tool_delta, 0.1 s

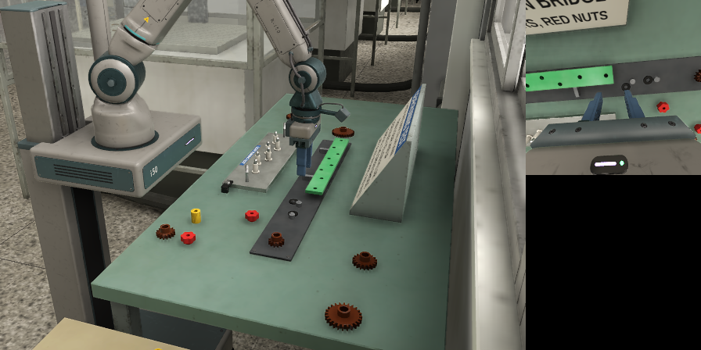R 97 542 1179, -1 100 0, -33 0 -95, 40. Base. Camera 632, 0 43 90, 100 0 0

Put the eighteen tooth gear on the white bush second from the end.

R536543501500500500500
